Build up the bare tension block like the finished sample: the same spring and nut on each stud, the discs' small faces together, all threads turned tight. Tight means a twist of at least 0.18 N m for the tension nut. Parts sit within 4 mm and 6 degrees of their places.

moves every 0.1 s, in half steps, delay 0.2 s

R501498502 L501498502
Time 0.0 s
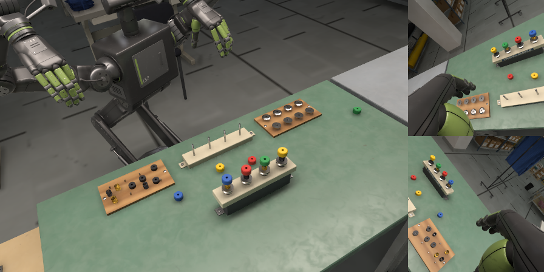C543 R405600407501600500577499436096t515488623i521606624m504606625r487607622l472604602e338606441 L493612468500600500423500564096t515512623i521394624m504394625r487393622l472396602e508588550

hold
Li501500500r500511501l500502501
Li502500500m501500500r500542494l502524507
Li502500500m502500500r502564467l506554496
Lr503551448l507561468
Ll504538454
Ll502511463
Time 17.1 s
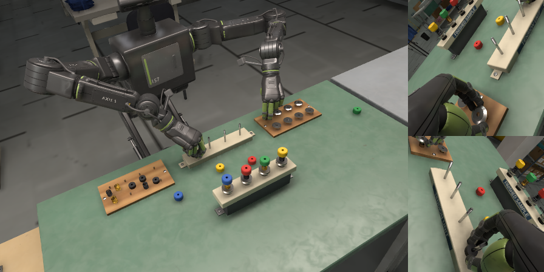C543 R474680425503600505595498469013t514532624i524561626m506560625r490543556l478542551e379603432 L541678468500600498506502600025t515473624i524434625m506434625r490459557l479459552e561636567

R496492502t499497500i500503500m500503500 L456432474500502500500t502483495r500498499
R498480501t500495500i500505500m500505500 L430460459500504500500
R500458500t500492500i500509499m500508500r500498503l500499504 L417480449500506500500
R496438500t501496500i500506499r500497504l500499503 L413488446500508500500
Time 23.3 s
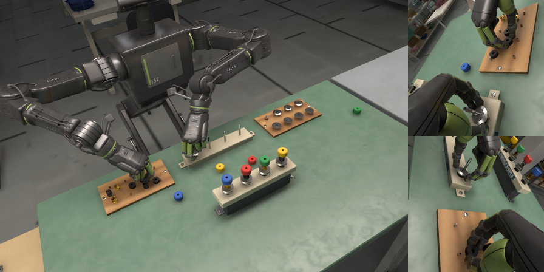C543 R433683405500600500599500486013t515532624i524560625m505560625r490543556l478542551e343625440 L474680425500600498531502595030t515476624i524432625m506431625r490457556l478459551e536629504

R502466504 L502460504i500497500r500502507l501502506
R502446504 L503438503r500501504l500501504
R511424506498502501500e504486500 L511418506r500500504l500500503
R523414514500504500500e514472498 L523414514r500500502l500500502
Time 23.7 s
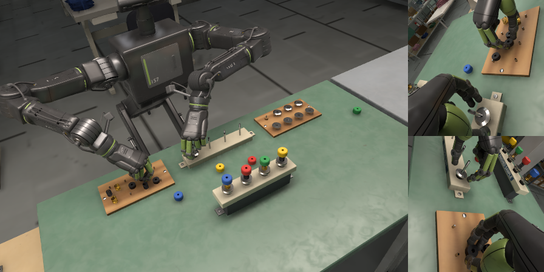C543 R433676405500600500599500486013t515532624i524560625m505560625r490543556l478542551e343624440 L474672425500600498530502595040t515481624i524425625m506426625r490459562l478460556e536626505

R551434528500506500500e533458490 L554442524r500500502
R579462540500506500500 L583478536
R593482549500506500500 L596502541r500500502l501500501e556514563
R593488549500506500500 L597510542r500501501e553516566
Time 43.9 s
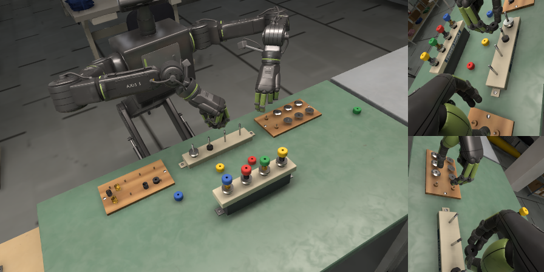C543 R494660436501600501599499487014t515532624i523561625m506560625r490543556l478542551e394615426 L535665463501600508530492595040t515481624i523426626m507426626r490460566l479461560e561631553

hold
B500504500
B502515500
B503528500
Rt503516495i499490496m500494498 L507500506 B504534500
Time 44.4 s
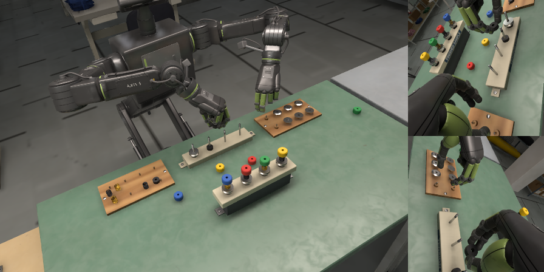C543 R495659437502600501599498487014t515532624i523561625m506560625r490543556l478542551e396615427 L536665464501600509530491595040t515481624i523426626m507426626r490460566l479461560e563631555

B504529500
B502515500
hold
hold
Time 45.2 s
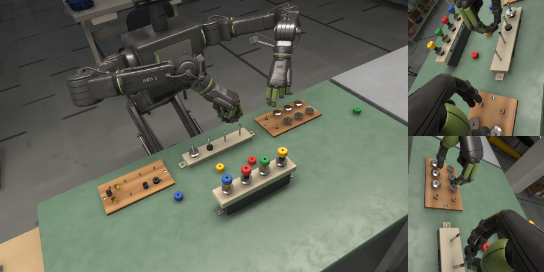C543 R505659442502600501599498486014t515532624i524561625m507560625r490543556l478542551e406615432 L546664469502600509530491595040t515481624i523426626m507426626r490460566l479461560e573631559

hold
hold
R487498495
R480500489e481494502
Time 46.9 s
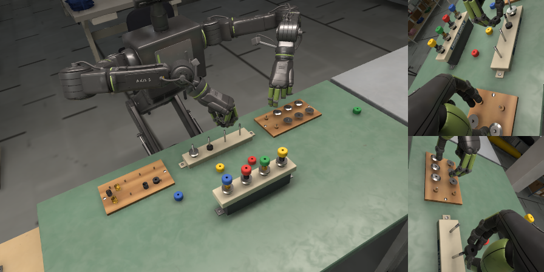C543 R501662439501600501599499487014t515532624i524561625m507560625r490543556l478542551e400610434 L548666470501600507530493595040t515481624i523426626m507426626r490460566l479461560e573632562

R498512501 L508532514492500501500
R498510501 L508534514494502501500
R496506502 L510534513494502501500
R498504501 L507534510
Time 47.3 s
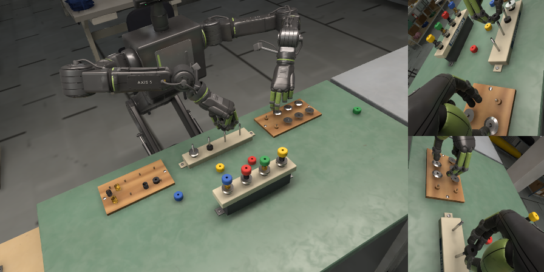C543 R501666439501600501599499487014t515532624i524561625m507560625r490543556l478542551e401610434 L550674472500600501530499595040t515481624i523426626m507426626r490460566l479461560e574637568

R498504501 L503532507496500500500
L499526503
L498516501
L498508501
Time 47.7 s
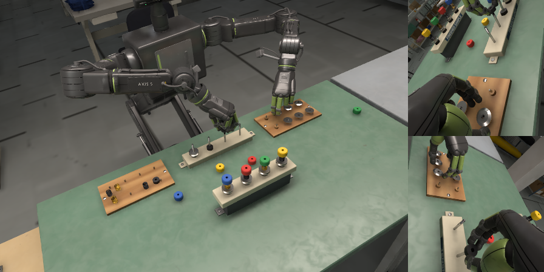C543 R501667439501600501599499487014t515532624i524561625m507560625r490543556l478542551e401611434 L552681474499600498531502595040t515481624i523426626m507426626r490460566l479461560e574640572

L498504501
hold
Lt500496501i500506500m500506500
hold
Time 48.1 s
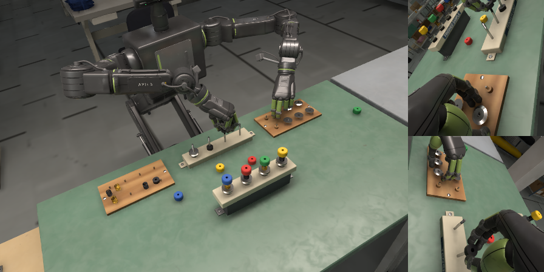C543 R501667439501600501599499487014t515532624i524561625m507560625r490543556l478542551e401611434 L552684474499600498531502595040t515481624i523426626m507426626r490460566l479461560e574641572

L498496501500502500500t500495500i500506500m500506500
Lt500494500i500506500m500506500
Lt500494500i500506500m500506500
Lt500499500i500502500m500503500
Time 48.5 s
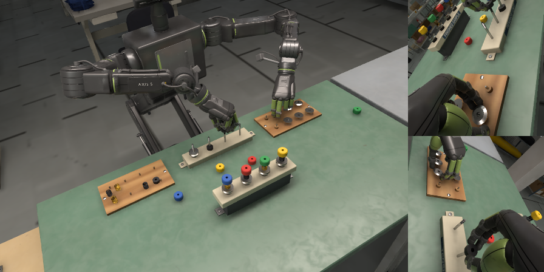C543 R501667439501600501599499487014t515532624i524561625m507560625r490543556l478542551e401611434 L552684474499600498532502595030t515477625i523432626m507432626r490460566l479461560e574641572

Lt500492498i500504499m499503498l500500499
Lt501485496i499507498m499506497r500500497l500500497
R498502501 Lt502480494i499509497m499509496l501500497
R498506501 Li499509497r500500497
R498512501 Lt502481495i499511497m500510497r500500497l501499498
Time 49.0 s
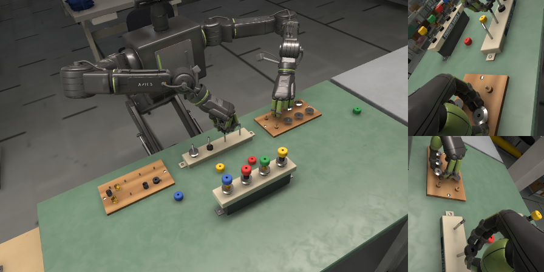C543 R501667439501600501599499487014t515532624i524561625m507560625r490543556l478542551e401611434 L552684474499600498532502595026t515475625i524434626m506434625r490460564l478461558e574641572

R496516502 Lt501482495i498512497l500500498
R496522502 Lr500500497l500500498
R496522502e504500500 Lr500500497l500500498
R498524501e507494501
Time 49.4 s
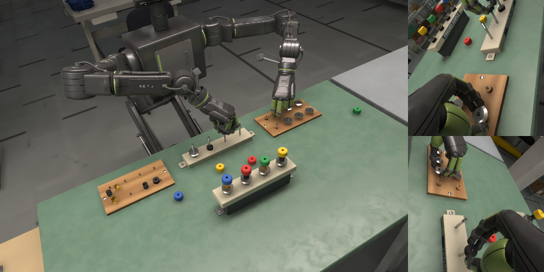C543 R501670439501600501599499487014t515532624i524561625m507560625r490543556l478542551e401612433 L552684474499600498532502595024t515474624i524435626m506435626r490460561l479460555e574641572

R498522501e507494501 Lt501481495r500499497l500499498
R496522502e506500499
R496520502
R496516502 Lr499499499l500499499
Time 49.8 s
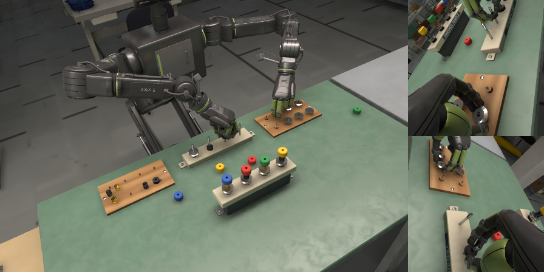C543 R501676439501600501599499487014t515532624i524561625m507560625r490543556l478542551e403611433 L552684474499600498532502595025t515474624i524435626m506435626r490459558l479460553e574641572

R498510501
R498506501
Rt503512497i498493498m499495498 Lr500498499
R496500502t501504499i499498499m500498499
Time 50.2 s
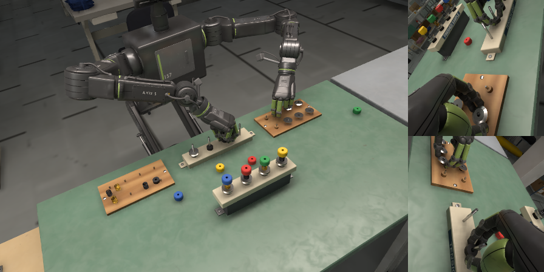C543 R501679439501600501599499487014t515532624i524561625m507560625r490543556l478542551e403612433 L552684474499600498532502595025t515474624i524435626m506435626r490458557l478458551e574641572

R496498500500502500500t500499500i500501500m500501500
R497492499t499497500i501503500m501503500
R498484501t500495500i500504500m500505500
R498466501t500493500i500507500m500509500r500498504l500499504
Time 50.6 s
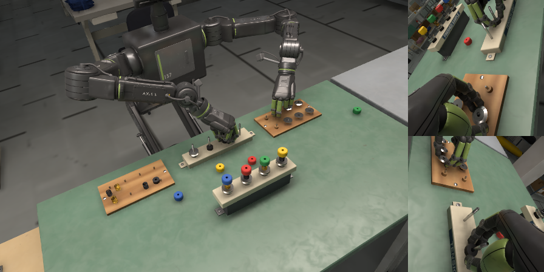C543 R501680439501600501599499486017t515530624i524563625m506561625r490543556l478542551e403612433 L552684474499600498532502595025t515474624i524435626m506435626r490457556l478458551e574641572

R498450501t500496500i500505500m500507500l500499503
R498432501m500503500r500498507l501498506
R498424501t500502500i499500500r500499507l501498506
R498434501t500507499i499498500m500496499
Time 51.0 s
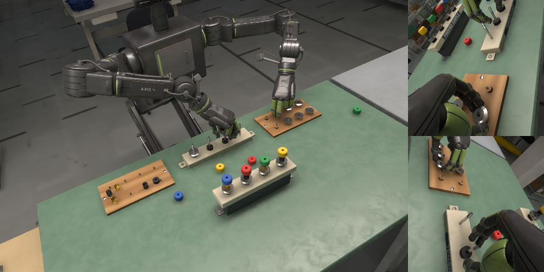C543 R501672439501600501599499486030t515524624i524569625m507570625r490541559l478541554e402608435 L552684474499600498532502595025t515474624i524435626m506435626r490457556l478458551e574641572

R500452500t500502500i500497500m500497500
R500468500t500505499i500498500m500497499
R498478501t500498500i500501500m500501500
Ri500500501m500500501
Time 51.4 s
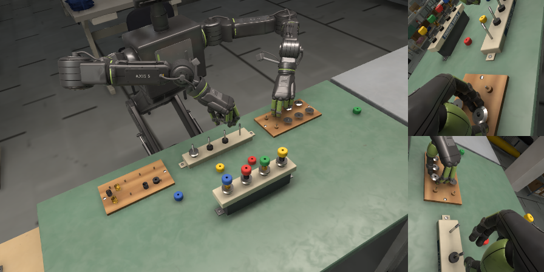C543 R501659439501600501599499486023t515528624i524567625m507567625r490541565l479539559e401604437 L552684474499600498532502595025t515474624i524435626m506435626r490457556l478458551e574641572

Rt500497501m500501501
Ri500499500
hold
R497498499
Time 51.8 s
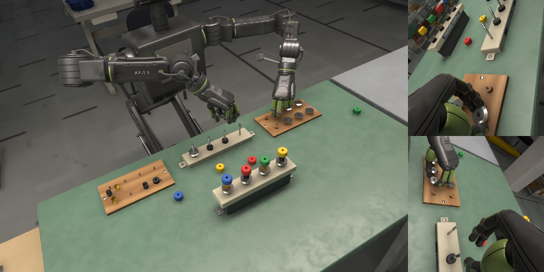C543 R501657439501600501599499486025t515526624i524567626m507567625r490541565l479539559e401604437 L552684474499600498532502595025t515474624i524435626m506435626r490457556l478458551e574641572

R495496498
R492494491498502501500
R486490482494504501500
R478488470492506501500
R470484461492508501500
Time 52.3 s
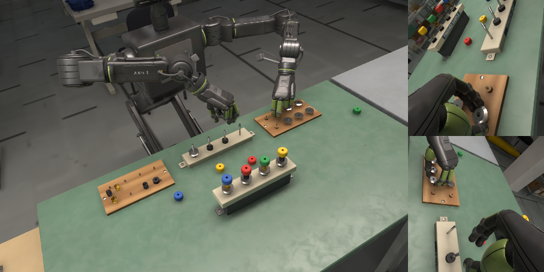C543 R500657437501600500599499485025t515526624i524567625m507567625r490541565l479539559e399603437 L552684474499600498532502595025t515474624i524435626m506435626r490457556l478458551e574641572

R461480451490510502500e473484514
R454474444486512504500e469476518
R444468437486514504500e463476521
R433464431486516504500e458478523
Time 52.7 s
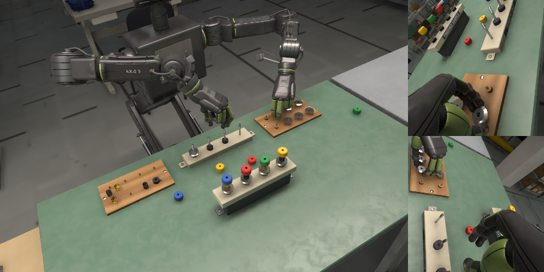C543 R493654428499600493598499478025t515526624i524567625m507567625r490541565l479539559e393600440 L552684474499600498532502595025t515474624i524435626m506435626r490457556l478458551e574641572

R422462427485518506500e452482525
R411456426485520506500e449482529
R402454425486520504500e442484532
R391452430486522504500e439488535
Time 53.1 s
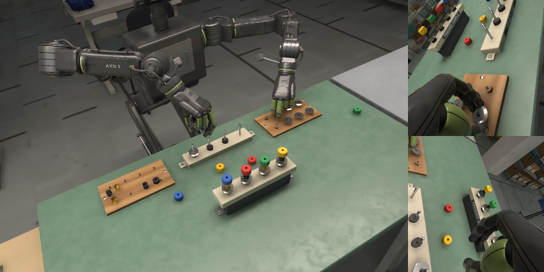C543 R478646412494598483594500466025t515526624i524567625m507567625r490541565l479539559e383596445 L552684474499600498532502595025t515474624i524435626m506435626r490457556l478458551e574641572

R382454434488522503500e435494537
R373456440490522502500e434500540
R367460447492524501500e433506540 L498498501
R363468455496524500500e433512540
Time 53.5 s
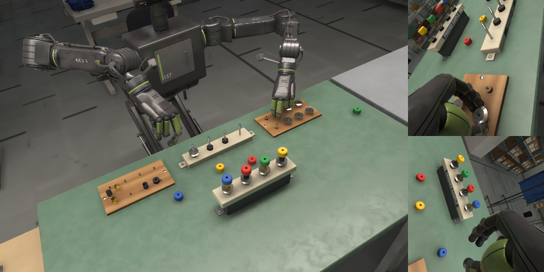C543 R454636396489596476588498452025t515526624i524567625m507567625r490541565l479539559e368595453 L552684474499600498532502595025t515474624i524435626m506435626r490457556l478458551e574641572

R361476463497522499500e434520540
R361488472501520497500e435530537
R367500480503518497500e439536535
R376512487505514496500e444542531
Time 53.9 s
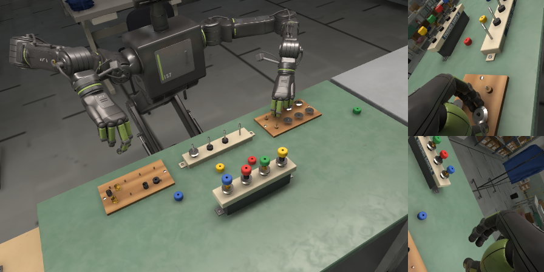C543 R425631387487596475578495438025t515526624i524567625m507567625r490541565l479539559e353600461 L551684474499600498532502595025t515474624i524435626m506435626r490457556l478458551e574641572

R388526493508510494500e450548526
R401536498510508493500e456554519 Lt502481495i498512496
R418544501510504493500e463558514
R434552503511500491500e470560507
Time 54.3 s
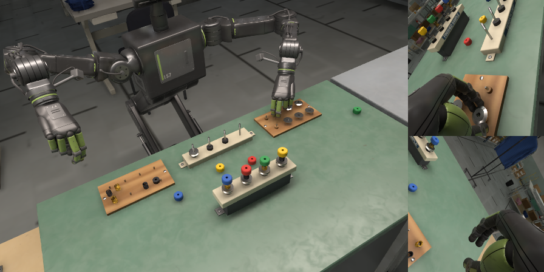C543 R399635384490598481572494431025t515526624i524567625m507567625r490541565l479539559e342611467 L551684474499600498532502595025t515474624i524435626m506435626r490457556l478458551e574641572

R451558504513496490500e477562502
R471558504512492493500e486560493
R486558504512488493500e493558488
R502556504510484493500e499554483
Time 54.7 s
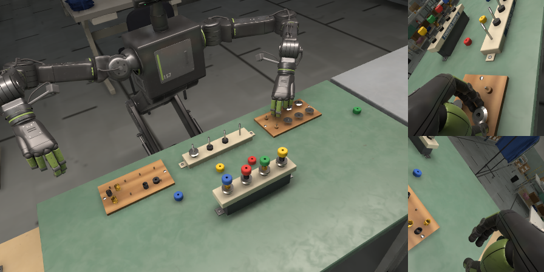C543 R386647384497599490572495431025t515526624i524567625m507567625r490541565l479539559e337625467 L551683474499600498532502595025t515475625i524436626m506435626r490457556l478458551e574641572

R517552504510482493500e504554479
R528548503508480494500e509550472
R535538500507478495500e517540469
R540532502505476498500
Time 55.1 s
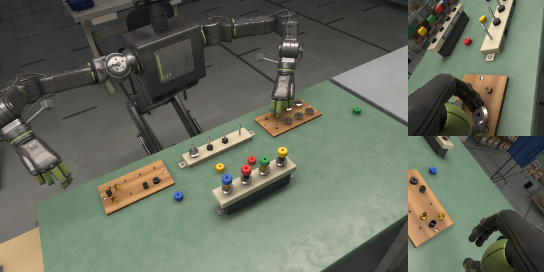C543 R388659385504600497580496440025t515526624i524567625m507567625r490541565l479539559e337636463 L551683474500600498532502595025t515475625i524436626m506435626r490457556l478458551e574641572

R545526502504476498500
R546520501502478499500
R546512501501478502500
R546506501501478502500
